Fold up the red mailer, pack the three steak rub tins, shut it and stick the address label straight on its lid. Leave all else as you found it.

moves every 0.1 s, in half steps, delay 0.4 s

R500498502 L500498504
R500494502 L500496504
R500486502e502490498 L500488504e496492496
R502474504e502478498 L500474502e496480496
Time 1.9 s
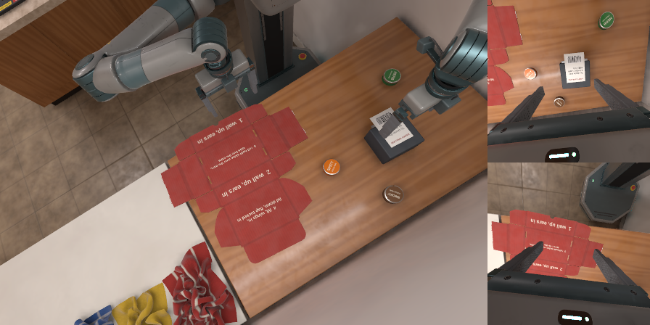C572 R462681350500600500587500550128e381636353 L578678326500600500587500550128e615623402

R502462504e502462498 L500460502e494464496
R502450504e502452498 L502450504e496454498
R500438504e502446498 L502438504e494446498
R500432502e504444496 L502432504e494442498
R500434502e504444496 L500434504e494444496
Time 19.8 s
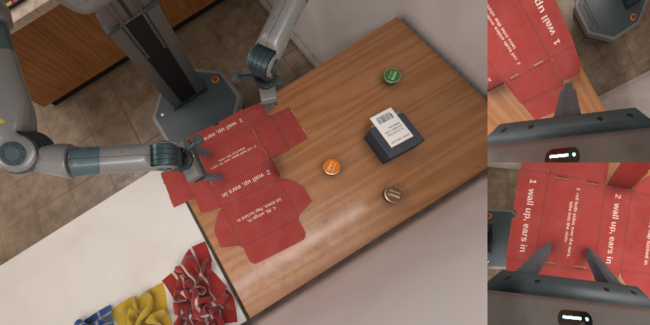C572 R436728313528595514544500410088e336638303 L486722366499600500486500599000e522620435

hold
hold
L501502498
hold
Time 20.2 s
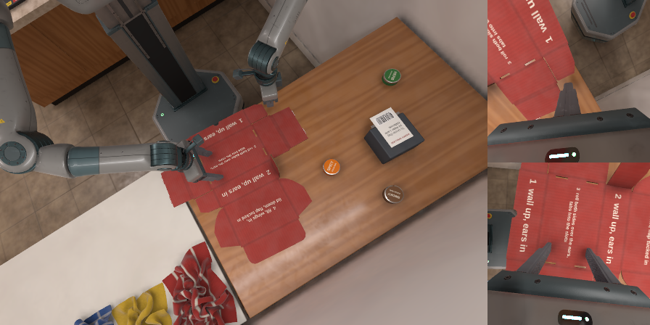C572 R436728313528595514544500410088e336638303 L487724368500600500486500599000e522620437

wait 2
L498510499
L498522499
L497532498
L495534497
L488524492
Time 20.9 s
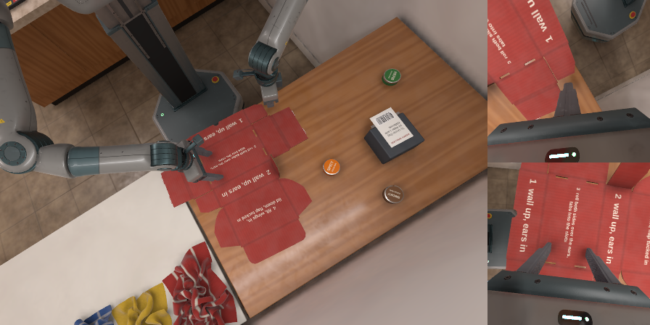C572 R436728313528595514544500410088e336638303 L487724368500600500486500599000e522620436

L483512489500502500500
L482502491
L484502492
L489498495498500503500e499496494
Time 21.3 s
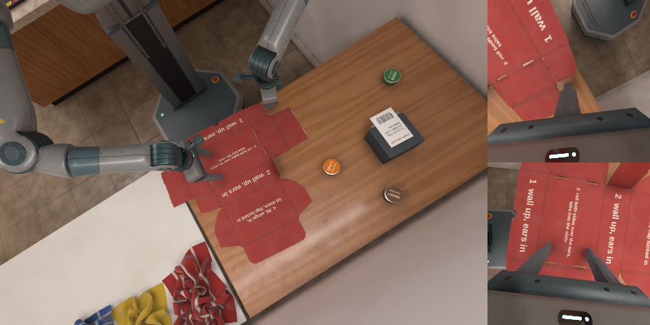C572 R436728313528595514544500410088e336638303 L487728368500600500486500599000e521623436

L489490495497500508500
L487482494495500511500
L487472494494500513500
L484466492492500516500
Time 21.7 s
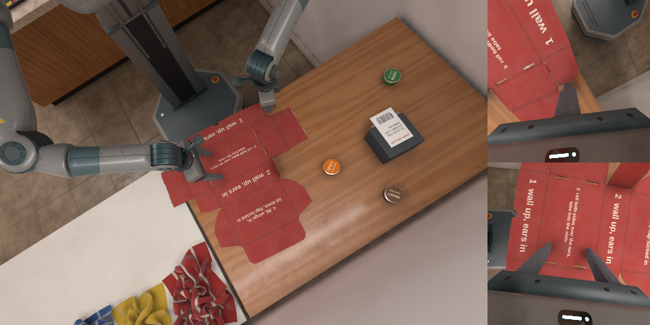C572 R436728313527595514544500410088e336638303 L485729367501600500486500599000e520624434

L480460490491500518500
L474458488490502520500
L469458485489502521500
L466462483489502521500
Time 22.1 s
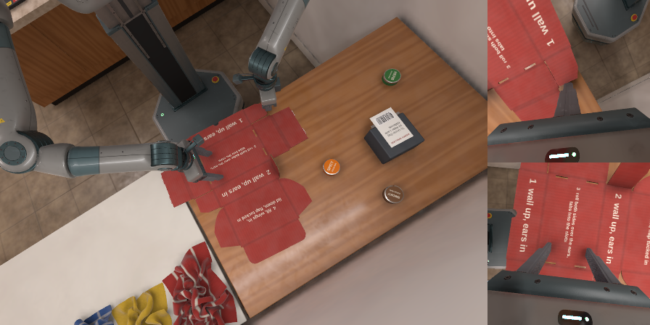C572 R436728313527595513544500410088e336637303 L485727367497600499486501599000e521623435

L466466483490500522500
L464470482490500522500
L462474482490500520500
L449484476e495504485
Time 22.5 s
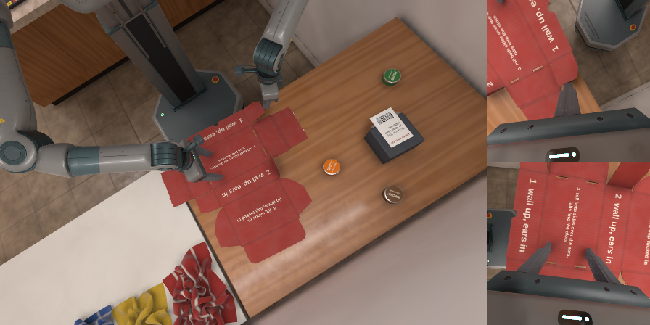C572 R436728313527595513544500410088e336637303 L482721366488599494486504599000e523620440

L434496469498500503500
L421506460502500497500
L416514457504500493500
L419526459504500493500
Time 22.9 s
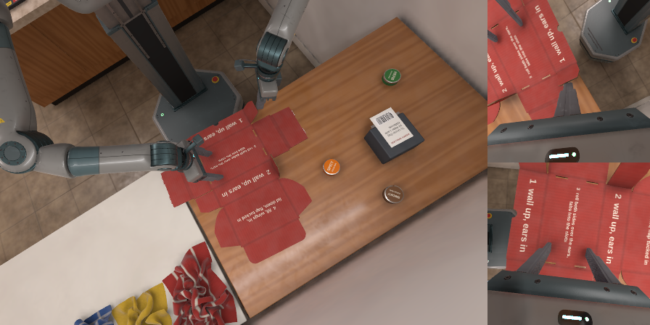C572 R436728313528595514544500410088e336637303 L477716363476596489485508599000e524620443

L429538466504500491500
L447552475504500491500e461532432
L467558485505500489500
L483552494505500489500
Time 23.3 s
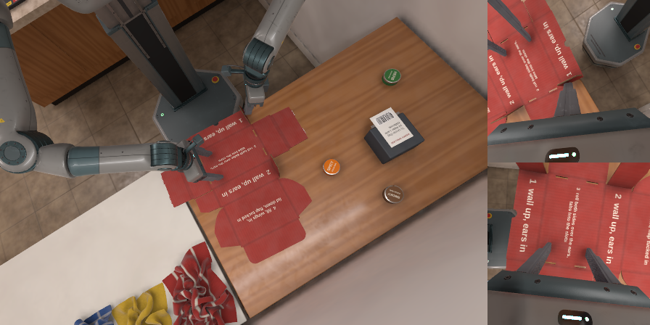C572 R436728313527595514544500410088e336637303 L466716357476596489485508599000e521622434

L494538498505500489500
hold
R498516503 L504506498
R499496504 L516478482
